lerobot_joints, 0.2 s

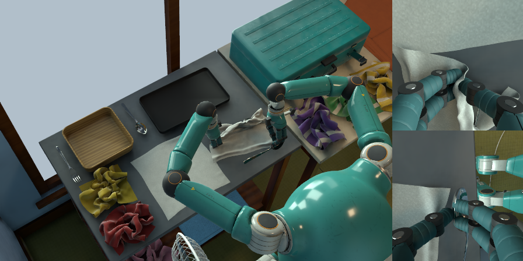R joints 101 55 -61 106 105 -99 -103, 419 -101 831, -32 5 -95, -95 3 32, 0, tips 0 -13 145, 12 2 146, -12 2 146. L joints 102 52 -65 88 -87 86 49, 554 96 798, -7 -17 -98, 99 -15 -4, 0, tips 0 8 145, 12 -3 146, -12 -2 147. Torso joints 354. Base. Camera -211 707 2466, 43 -29 -85, -53 -85 2
{"right_j1.pos": 100.8, "right_j2.pos": 55.1, "right_j3.pos": -61.1, "right_j4.pos": 106.2, "right_j5.pos": 105.1, "right_j6.pos": -99.0, "right_j7.pos": -102.6, "right_grip.pos": 0, "right_thumb_x.pos": 0.0, "right_thumb_y.pos": -13.0, "right_thumb_z.pos": 144.7, "right_index_x.pos": 11.5, "right_index_y.pos": 2.3, "right_index_z.pos": 145.5, "right_middle_x.pos": -11.5, "right_middle_y.pos": 2.1, "right_middle_z.pos": 145.9, "left_j1.pos": 101.9, "left_j2.pos": 52.3, "left_j3.pos": -64.5, "left_j4.pos": 87.7, "left_j5.pos": -86.9, "left_j6.pos": 86.2, "left_j7.pos": 48.6, "left_grip.pos": 0, "left_thumb_x.pos": 0.0, "left_thumb_y.pos": 7.6, "left_thumb_z.pos": 145.0, "left_index_x.pos": 11.5, "left_index_y.pos": -2.7, "left_index_z.pos": 145.7, "left_middle_x.pos": -11.5, "left_middle_y.pos": -2.1, "left_middle_z.pos": 146.8, "t1.pos": 354.3, "forward.pos": 0.0, "left.pos": 0.0, "turn_left.pos": 0.0}

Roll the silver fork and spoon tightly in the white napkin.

{"right_j1.pos": 99.2, "right_j2.pos": 53.9, "right_j3.pos": -61.6, "right_j4.pos": 106.2, "right_j5.pos": 106.4, "right_j6.pos": -98.8, "right_j7.pos": -102.4, "right_grip.pos": 0, "right_thumb_x.pos": 0.0, "right_thumb_y.pos": 6.9, "right_thumb_z.pos": 134.7, "right_index_x.pos": 11.5, "right_index_y.pos": -11.6, "right_index_z.pos": 138.3, "right_middle_x.pos": -11.5, "right_middle_y.pos": -13.0, "right_middle_z.pos": 138.2, "left_j1.pos": 101.7, "left_j2.pos": 52.3, "left_j3.pos": -64.6, "left_j4.pos": 87.7, "left_j5.pos": -87.0, "left_j6.pos": 86.1, "left_j7.pos": 48.5, "left_grip.pos": 0, "left_thumb_x.pos": 0.0, "left_thumb_y.pos": -20.3, "left_thumb_z.pos": 127.0, "left_index_x.pos": 11.5, "left_index_y.pos": 17.9, "left_index_z.pos": 134.1, "left_middle_x.pos": -11.5, "left_middle_y.pos": 21.3, "left_middle_z.pos": 133.4, "t1.pos": 354.3, "forward.pos": 0.1, "left.pos": 0.0, "turn_left.pos": 0.0}
